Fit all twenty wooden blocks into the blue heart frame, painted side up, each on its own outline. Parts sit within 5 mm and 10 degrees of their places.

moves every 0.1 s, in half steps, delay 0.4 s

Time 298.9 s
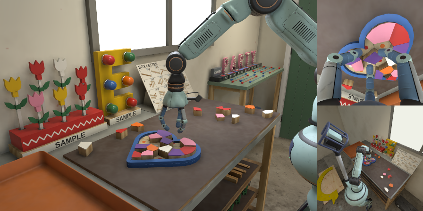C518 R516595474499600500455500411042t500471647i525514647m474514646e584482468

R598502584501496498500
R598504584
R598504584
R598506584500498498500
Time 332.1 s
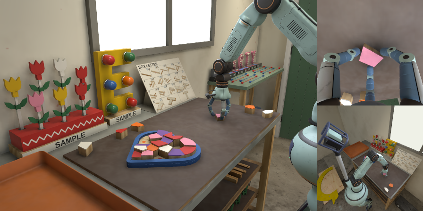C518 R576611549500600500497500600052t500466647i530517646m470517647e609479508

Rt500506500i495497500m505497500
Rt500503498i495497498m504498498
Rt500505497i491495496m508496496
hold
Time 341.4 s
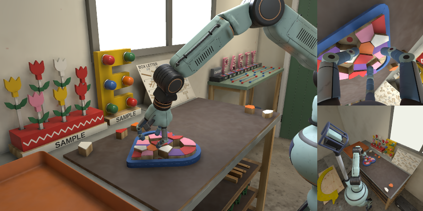C518 R492597453477592531447462575055t500464647i531518647m469518647e576491449

R498524500
R497514503
R497506505
R497502505
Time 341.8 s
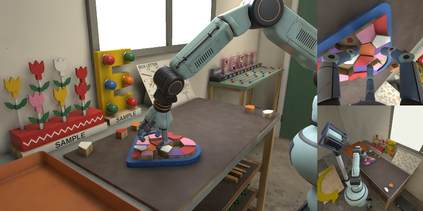C518 R492600453478592531446462575055t500464647i531518647m469518647e575492449

R497500505
R497500505
R499498502
R501494498
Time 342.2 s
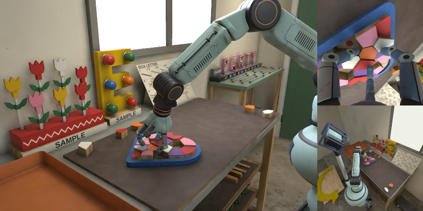C518 R492603453478592531446462575055t500464647i531518647m469518647e574494449

R503486495
R503476497
R501468498
R500476500
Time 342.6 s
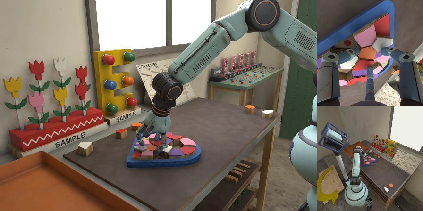C518 R491603454478592531446462575055t500464647i531518647m469518647e574495449

hold
hold
hold
R500482500i501501500m499500500
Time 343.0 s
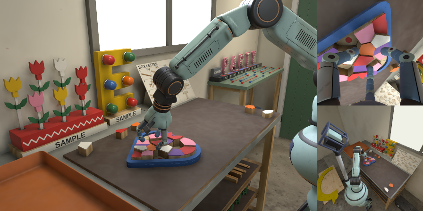C518 R492598453477592531446462575055t500464647i531518647m469518647e576492449

R505462503498502499500
R527444518495500497500
R554440539495500495500
R581450557495500495500
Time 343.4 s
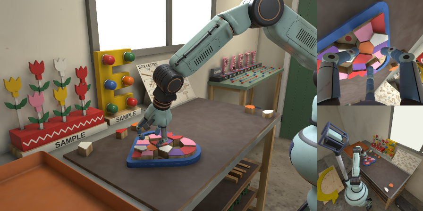C518 R492597454478592531446462575055t500464647i531518647m469518647e576491449

R598468568495500495500
R603482572495500495500
R606488574493502496500
R608492575493502496500
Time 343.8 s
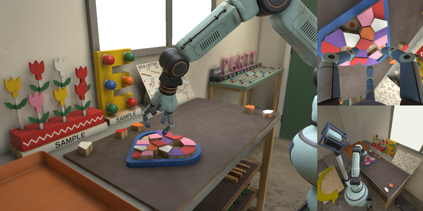C518 R500586459480594528446465577057t500464647i532518647m468518647e583482453

R606494574495500495500
R606496574494500493500
R603498572494500493500
R603498572495500495500
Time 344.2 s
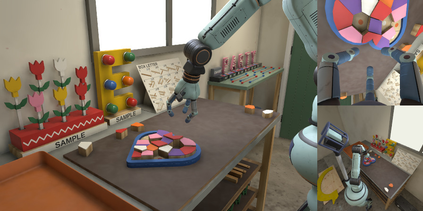C518 R522582475482595523445470578057t500464647i532519647m468518647e599468462

R606500574495500495500
R606502574497500495500
R606504574496502493500
R603506572494502493500
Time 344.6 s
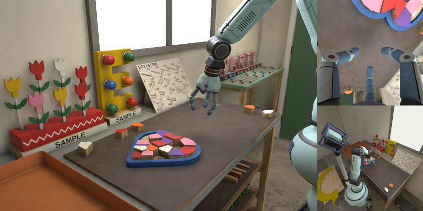C518 R545581491485597519444476579057t500464647i532519647m468518647e614460468

R604508574495500495500
R604508574495500495500
R604510574495500495500
R602512575497500495500
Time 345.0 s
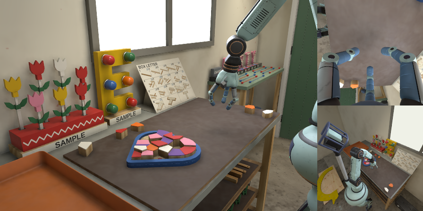C518 R568582507488598515443481580057t500464647i532519647m468518647e627456472

R604516574496500493500
R603518572494500493500
R604522574494500493500
R602526575495500495500
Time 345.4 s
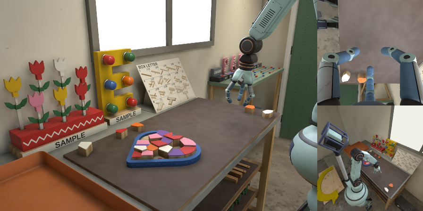C518 R591584523490599511443486581057t500464647i532519647m468518647e634454475

R602532575497500495500
R599538573496500493500
R594546568494500493500
R577554556495500495500
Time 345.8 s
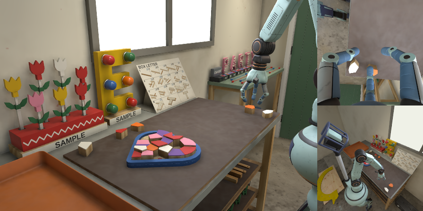C518 R614588538494600506442491581057t500464647i532519647m468518647e636456484

R555556541497500495500
R530546524
R512532509
R503516503500500498500
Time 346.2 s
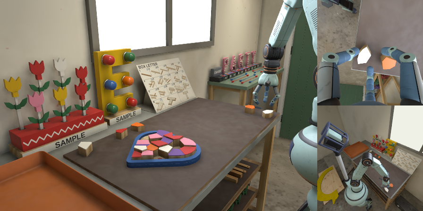C518 R635597553497600502442497581057t500464647i532519647m468518647e640462500

hold
hold
hold
R499502504
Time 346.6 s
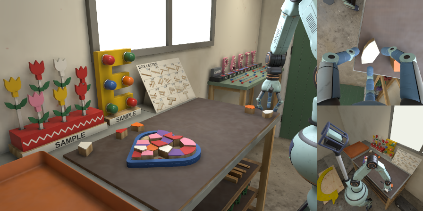C518 R641605557499600500442499581057t500464647i532519647m468518647e642468511

R497506507
R497510507
R499512506
R499512504
R500512500
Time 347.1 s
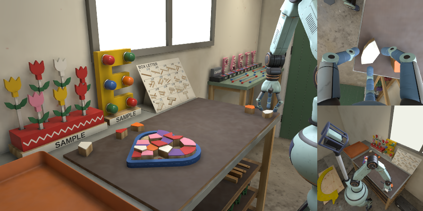C518 R641606557499600500442499581057t500464647i532519647m468518647e642469512

R500508500
R500506500
hold
hold
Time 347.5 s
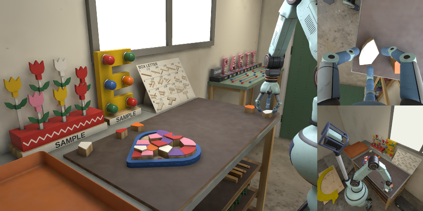C518 R640608559499600500442500581057t500464647i532519647m468518647e642471514

Rt500505500i495497500m505497500
hold
Rt500505500i495497500m505497500
Rt500505500i495497500m506497500
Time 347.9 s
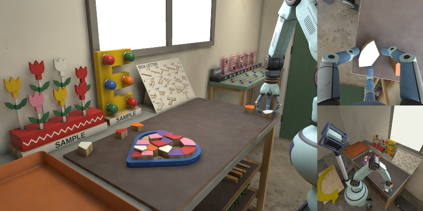C518 R640610559499600500442499581057t500464647i532519647m468518647e641472515

Rt500501500i498498500m501499500
Rt500503499i495497498m505497498
Rt500506498i492495497m508495497
Rm508496497
hold
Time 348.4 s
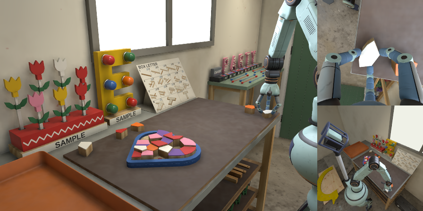C518 R640610559499600500442499581046t500469647i527516647m473515648e641472515

hold
R500482500500490500500
R496460499500476500500
R477434489502460500500
R454422478500448500500
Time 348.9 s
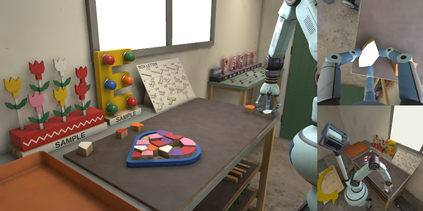C518 R640610559499600500442499581044t500469647i526515647m474515647e641472515

R424434464500444500500
R401454455500442500500
R388466450500442500500
R385474447498442500500
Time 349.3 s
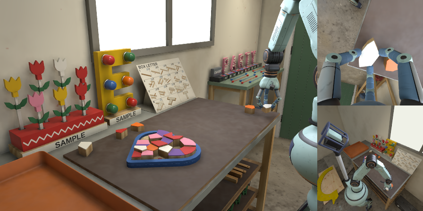C518 R637599557499600501425499566044t500469647i526515647m474515647e641467509

R385482447498442500500
R385486449499442502500
R383488447499442502500
R383490447500442502500
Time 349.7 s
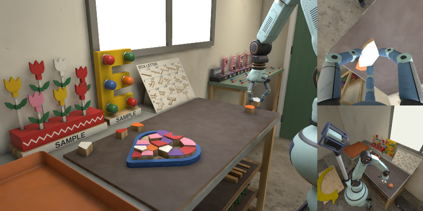C518 R615589547500600501404500528044t500469647i526515647m474515647e635460495

R383494447500442502500
R383496449499442502500
R381498448498440500500
R381500448498442500500
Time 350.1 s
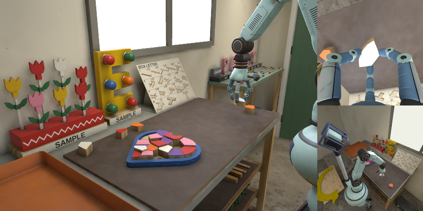C518 R590586535500600501401500485044t500469647i526515647m474515647e628460489

R383502447499442502500
R383502447499442502500
R383504449500442502500m506495497
R383508449500442502500
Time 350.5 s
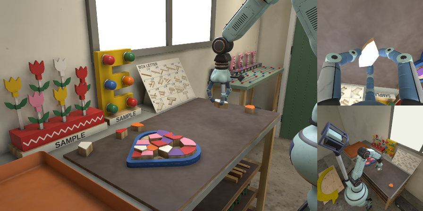C518 R565585524500600501417501444044t500469647i526515647m474515647e618462486

R383510447499442502500
R383512447499442502500
R383514447500442502500
R383518447500442502500
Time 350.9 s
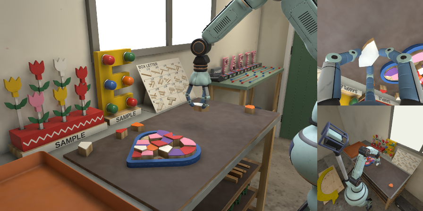C518 R540585513500600501449501414044t500469647i526515647m474514647e604469484

R385524449500442500500
R390528452498442500500
R407534460499448502500
R427538470501454504500m507497498
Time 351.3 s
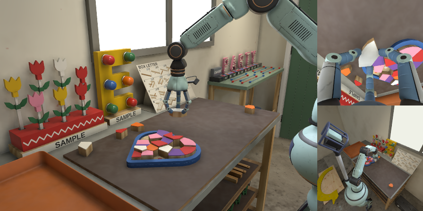C518 R514587501500600501491501400044t500469647i526515647m474514646e589480481

R455534482500466502500
R480526492499480502500
R493514497499492502500
hold
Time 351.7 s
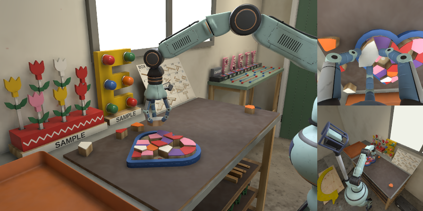C518 R493594491500600500531500405044t500469647i526515647m474514646e574498477

hold
R499506504501500498500
R497512507503500495500
R497512505
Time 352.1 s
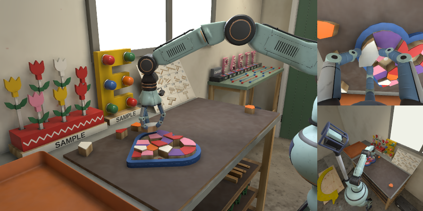C518 R488598489499600500544500410044t500469647i526515647m474514646e569506475

R499506502
R500508502502500500500
R500514500
R500512498
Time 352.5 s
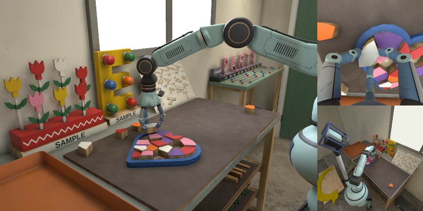C518 R488600490501600501544501410044t500469647i526515647m474514646e568508476

R501506498
R501506498
R500508498
R500514500
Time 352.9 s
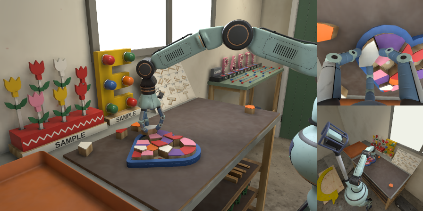C518 R488602490502600502544501410044t500469647i526515647m474514646e567510475

R500516500
hold
R500502500
Rt500506498i494495498m506496499
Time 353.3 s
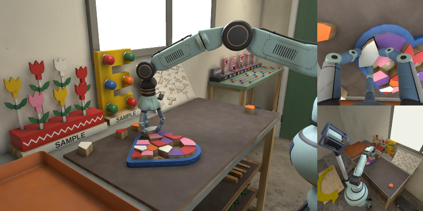C518 R488604490502600502544501410044t500469647i526515647m474514646e567511475

hold
Rt500505498i496496498m505497499
Rt500501499i498499499m502499499
Rt500499500i501501500m499501499
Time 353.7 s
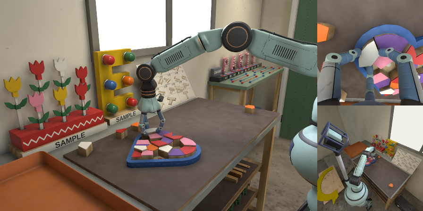C518 R488605490502600502544501410044t500469647i526515647m474514646e567512475

Rt500497500i503502500m497502499
Rt500497500
hold
Ri502501500
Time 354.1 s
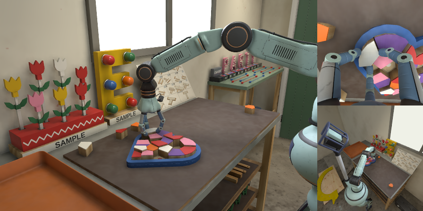C518 R488605490502600502544501410045t500468646i526515646m473515647e567512475

R500494500i502501500
R500486500i502501501
R500482500
R500486500m500501500
R500492500
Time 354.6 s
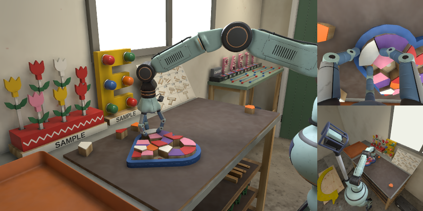C518 R488606490502600502544501410051t500465646i528516646m470516646e567512475

hold
hold
R512488507500510500500t500498500i502501499m498501500
R526476516500520500500
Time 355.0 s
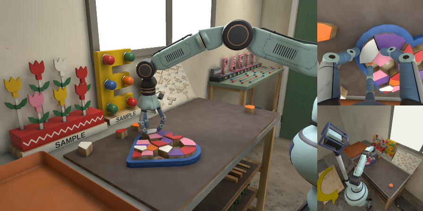C518 R488602490502600502544501410053t500465646i530518647m470516646e567510475

R558474538500534500500i501500500
R591480555500546500500
R608486565500552502500
R612490568500552502500
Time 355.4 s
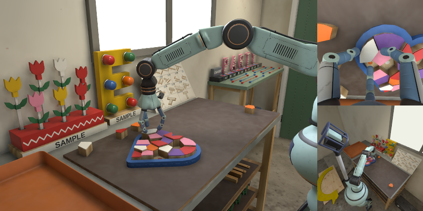C518 R489601490502600502541501409054t500465646i530518647m470517646e568509476

R612492568500552500500
R615494570500552498500
R613496570500552498500
R612498568502552500500
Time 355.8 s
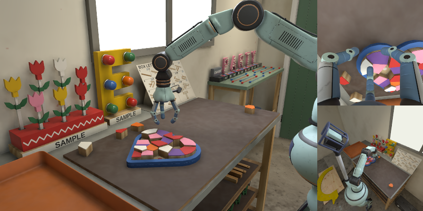C518 R506597501501600502511502401057t500463646i531518647m469518646e579492481

R612500568502552500500
R612500568500552500500
R610500569500552500500
R613502570500552500500
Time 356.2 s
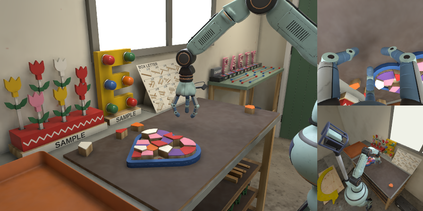C518 R531596516500600501472501404057t500463646i531518647m469518646e593479488

R613504570500552498500
R613504570500552498500
R610504569502552500500
R612506568502552500500
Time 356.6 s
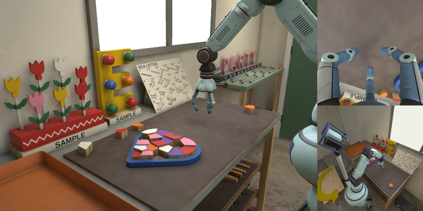C518 R555596531499600501437500423057t500463646i531518647m469518646e605472494

R613508570500552498500
R613510570500552498500
R610514569500552500500
R608516567500550500500
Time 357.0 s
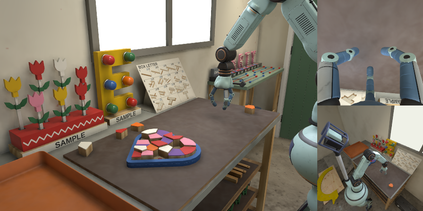C518 R580597546499600501412500453057t500463646i531518647m469518646e616470500

R594518558500548500500
R577520548501542498500
R553520533501530498500
R529516518500518500500
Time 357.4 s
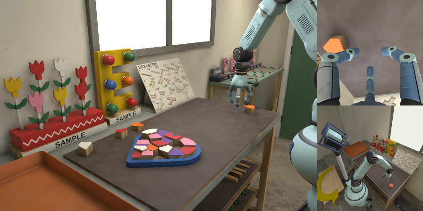C518 R605599561499600500400499491057t500463646i531518647m469518646e627471509

R512508507500508500500
hold
hold
hold
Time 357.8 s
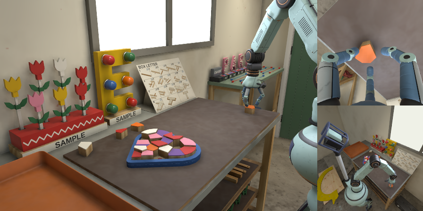C518 R622603572499600500402499521057t500463646i531518647m469518646e634474517

R497502503
R496506507
R496510507
R497512505
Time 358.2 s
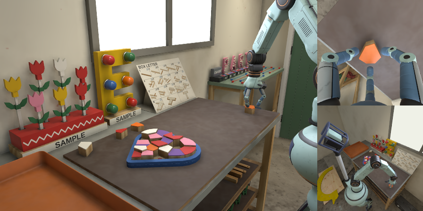C518 R623604573499600500403499525057t500463646i531518647m469518646e634475518

R499512502
R500512500
R500508500
R500506500
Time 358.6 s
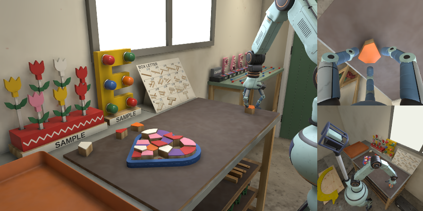C518 R623605574499600500403499525057t500463646i531518647m469518646e634476519

hold
hold
Rt500505500i495497500m504498500
hold
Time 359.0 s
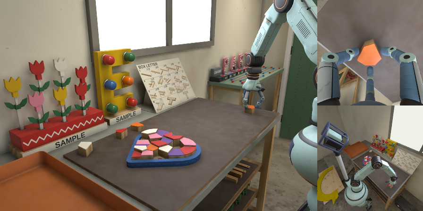C518 R623608574499600500403499525057t500463646i531518647m469518646e634478520

Rt500505500i495497500
Rt500504500i495497500m503498500
Rt500499500i499500499m503498500
Rt500501500i498499499m500500501
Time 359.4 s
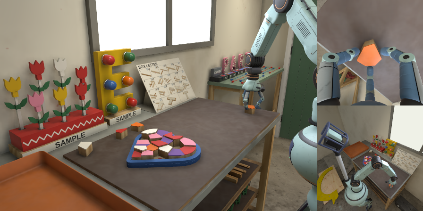C518 R623608574499600500403499525052t500466646i529517647m470517646e633478521

Rt500504499i494496498m504498499
Rt500507498i492495498m506497498
Rm507496497
hold
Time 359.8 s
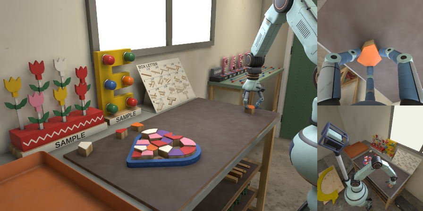C518 R623608574499600500403499525047t500468647i527516647m473516646e633478520

hold
R500482500502490500500m506497498
R495462495501478498500
R473444471501462498500
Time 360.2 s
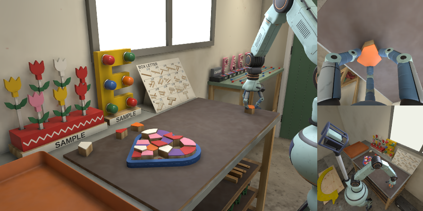C518 R623608574499600500403499525045t500469646i525515647m473515646e633478521

R448440444501448498500
R429446424501442498500
R420462414500442498500
R416474411499444496500
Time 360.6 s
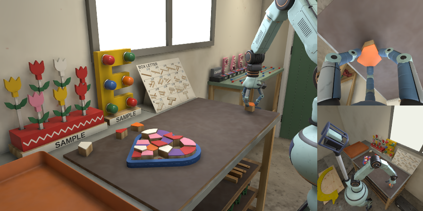C518 R622603573500600501401500514045t500469646i526515647m473515646e634476518

R416478411499442496500
R413482409500442498500
R413486409500442498500
R413490407499442496500
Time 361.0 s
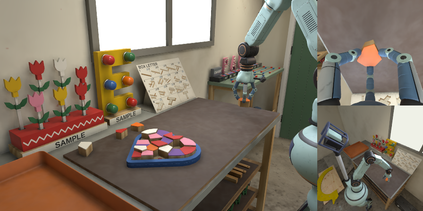C518 R606592556501600503404502471045t500469646i526515647m473516646e629466503

R413492407499444496500
R413494407497442497500
R413494409497442497500
R411496408497442497500
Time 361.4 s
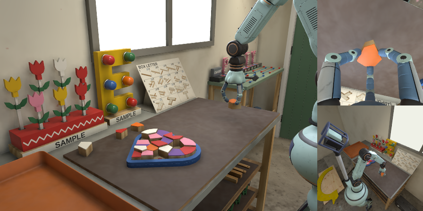C518 R587589537503600504426505433045t500469646i526515647m473516646e624462491

R411498408497444497500i493494497m506496498
R411500408497442497500
R411502410497442495500
R411504410497444495500
